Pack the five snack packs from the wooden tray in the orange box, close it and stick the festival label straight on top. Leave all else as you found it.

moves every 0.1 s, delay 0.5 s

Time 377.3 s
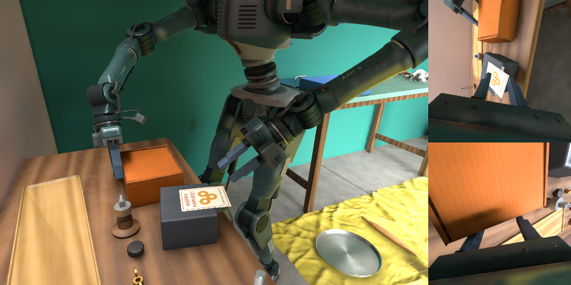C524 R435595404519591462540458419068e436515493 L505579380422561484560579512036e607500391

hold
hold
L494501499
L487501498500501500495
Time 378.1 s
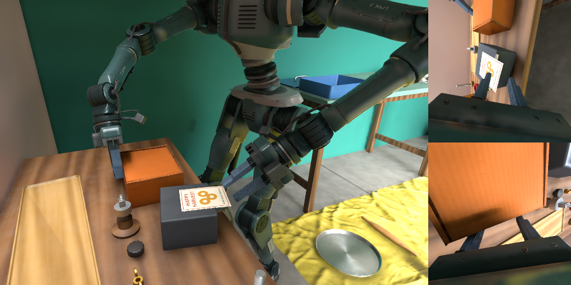C524 R435595404519591462540458419068e436515493 L506586373421559485558581512036e607506392

L500495500
hold
hold
hold
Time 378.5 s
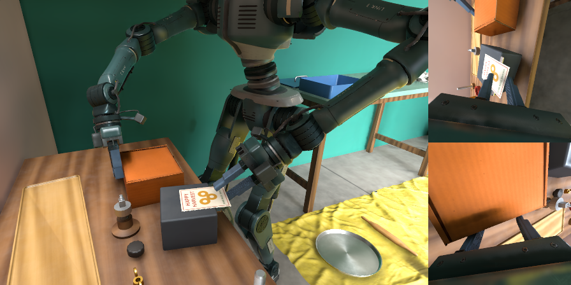C524 R435595404519591462540458419068e436515493 L501586372421559485558581511023e602506390

L500500500500500500494
hold
L500500500500500500494
L500500500500500500495
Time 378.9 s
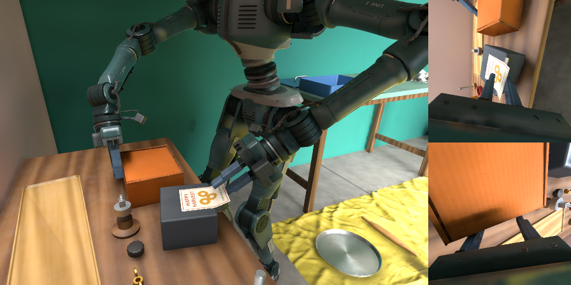C524 R435595404519591462540458419068e436515493 L500583372421559485558581511021e602505389

L500500500500500500496
hold
L500500500500500500497
hold
hold
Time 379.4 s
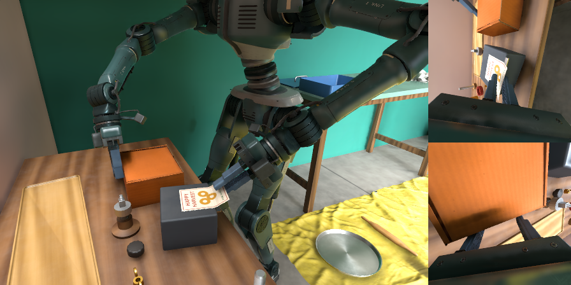C524 R435595404519591462540458419068e436515493 L500583372421559485558581511012e602505389

hold
hold
hold
L499491500
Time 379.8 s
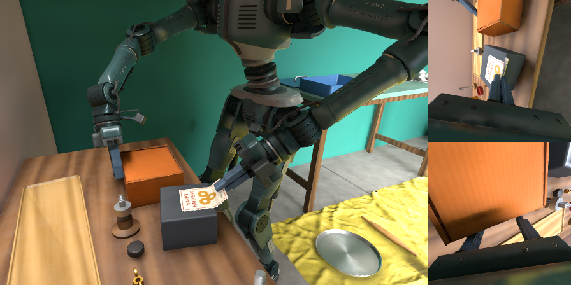C524 R435595404519591462540458419068e436515493 L500584372421559485558581511000e602505389

L500481500
L501473501
L502470502
L500467506
L499464511e514485507
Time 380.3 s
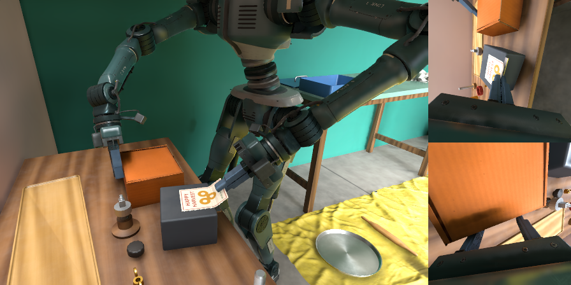C524 R435595404519591462540458419068e436515493 L500583372421559485558581511000e602505389

R499493500500500500477 L495464521500499500500
R497480499 L490466534500499499500
R495466502500500500460 L479475538500498498500
R494457510500501500460 L467491534501496497500
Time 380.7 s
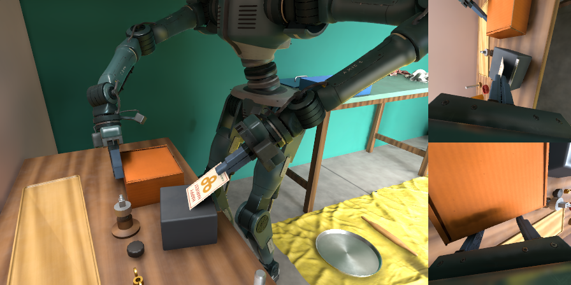C524 R435595404519591462540458419068e436515493 L500572372421559485558581511000e604496389

R495459516500502500460 L457503530501494496500
R497470519500503500460 L453508529501493496500
R500483515500502500460 L453508528501493496500
R500493508500501500463 L454509527501493496500
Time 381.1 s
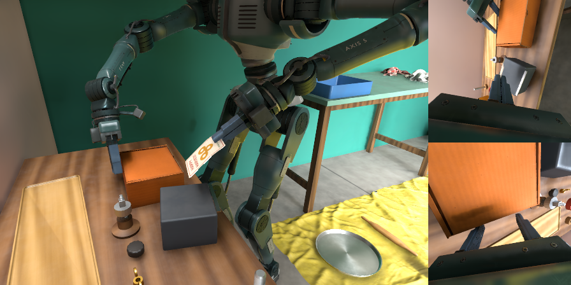C524 R434590404519591462540458419068e434513493 L497558383421559484558580512000e608492391

L454509528501493495500
R500501500 L454509527501493495500e426508502
L460507524501495496500
L470505519501496498500
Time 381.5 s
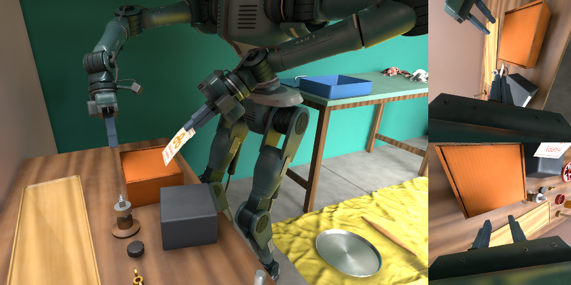C524 R433575410517591461538458418033e425501502 L480559396426564478561577518000e587495381

L482504512501497499500
L491502505
hold
L499500500
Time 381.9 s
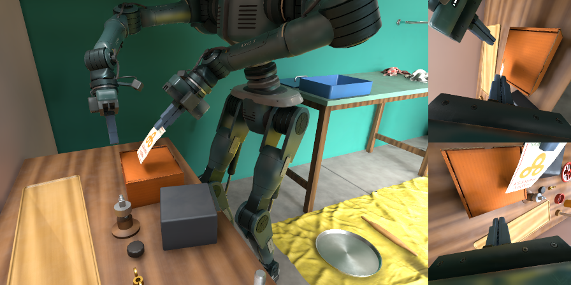C524 R433574411517591461537458417000e423499504 L460562408433569473564572526000e556500378

hold
L500500501
hold
L501504501500501500500
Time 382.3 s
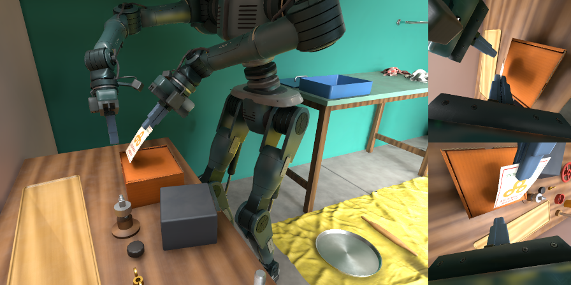C524 R433574411517591461537458417000e423499504 L453564412436571471564571530000e543502381

L501512502501503500500
L503518503501504500500
L506519504501503501500
R506502499 L508518505501502501500
R516505497500501500500e503498495 L511517506501501500500
R527510496e506496489 L512517505
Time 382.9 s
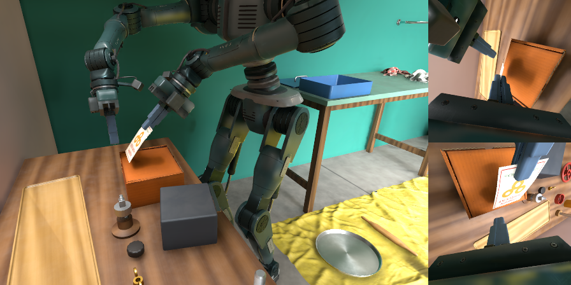C524 R433574411517591461537458417000e423499504 L453565412435571472565571529000e543502381

R536516496500502500500e508498488 L511518504
R536520497 L508519503
R527520499 L505518502
R514517500 L503514502e499506502
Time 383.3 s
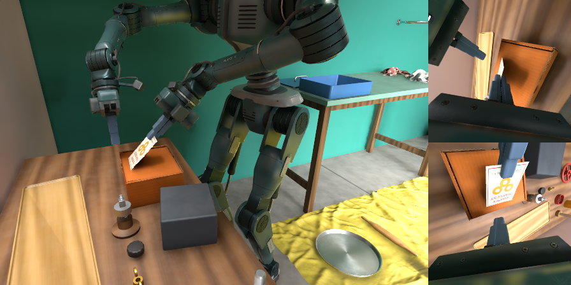C524 R435575411517591461537458417000e423499503 L456573414433571476565571527000e545507382

R507515501
R503511501
hold
hold
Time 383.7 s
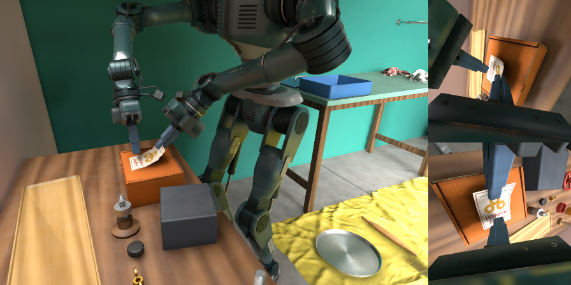C524 R448581410516591461536458417000e427499498 L460580416434571476565571527000e547511383

hold
L500500500501500500516
hold
hold
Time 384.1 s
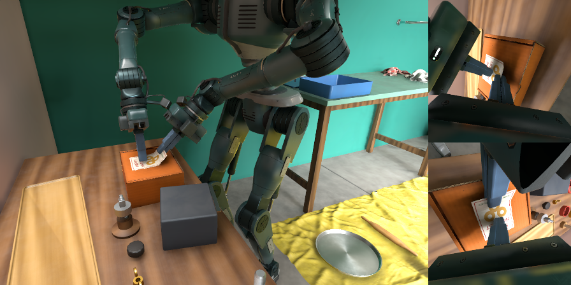C524 R451586410516590460535457417000e428502497 L460583416434571475565571527000e547513383

hold
hold
L505500502
L510499504
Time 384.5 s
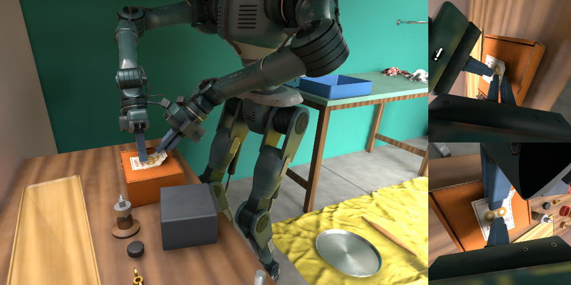C524 R451586410516590461536457417000e428502497 L460583416434571476565570527011e547513383

L513496505
R501503501 L513491503500500500508
R501499501 L514480497
R503495502 L515471487500500500525
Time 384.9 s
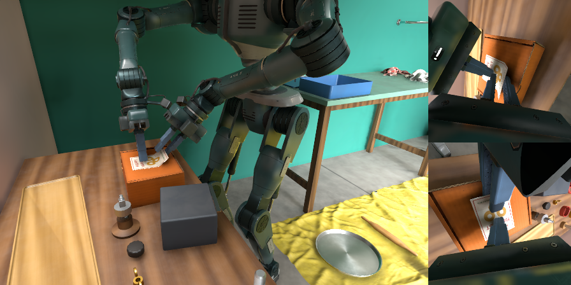C524 R451586410516590460536457417000e428502497 L461583416434571476565570528016e547513383

R510494505 L517470474
R516497507 L519474464500500500530e541471492
R513503505 L520477459e545470495
R506508502 L520478459500500500530
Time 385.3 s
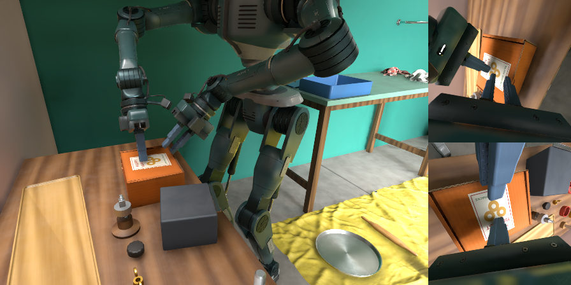C524 R451586410516590460536457417000e428502497 L466580418434571476566570528023e550513382

R501507501 L520478460
L519479461500500500521
R501498501 L515483468
R504494502 L510488478
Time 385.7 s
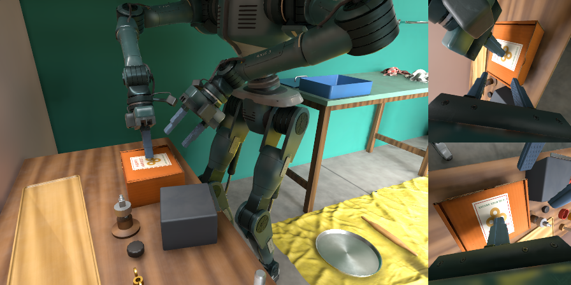C524 R456585412516591461536458417000e428499497 L474568406434571476565571527055e564503379

R514494505 L505494488
R522498509
R519505508
R509509503 L500500500
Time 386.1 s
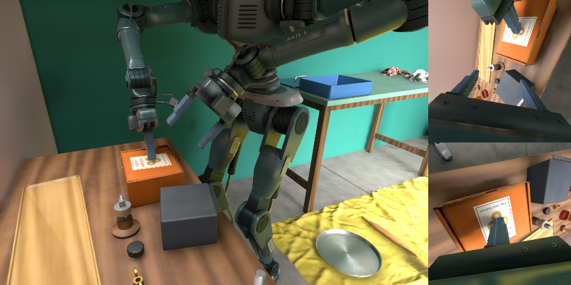C524 R456586412516591461536458417000e428500497 L482559390434571476565571527090e583493380

R502507501
hold
hold
R498489502501500500510
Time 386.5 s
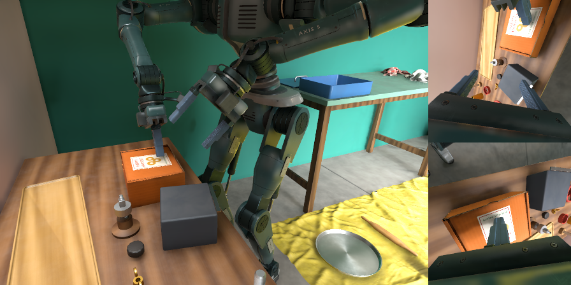C524 R463585415516591461536458417000e428497496 L484557385434571476565571527090e588491381

R495475505501500500537
R486465514
R478464525500500499540e480471531 Le500500500
R472465532500500499540
R473468532500500500540
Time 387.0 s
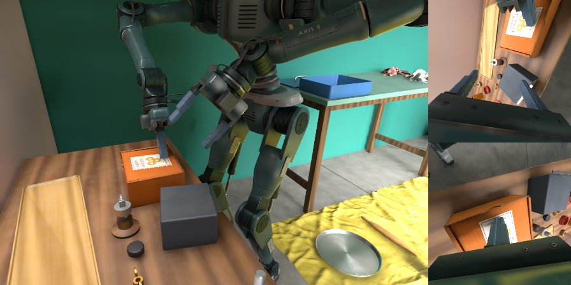C524 R464586415516591461536457417000e429498495 L484557385434571476565571527090e588491381

R478474526500500500540
R484481519500500500540
R491491510500500500538
hold
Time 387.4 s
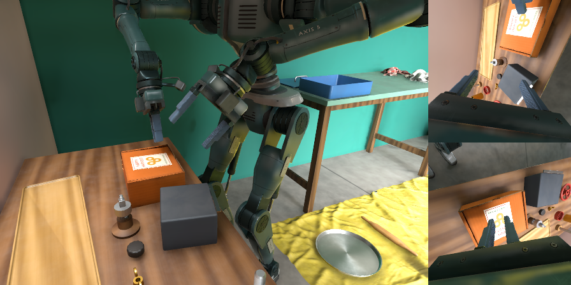C524 R458574421516591461535458416025e423489503 L484557385434571476565571527090e588491381

hold
hold
R500500500
hold
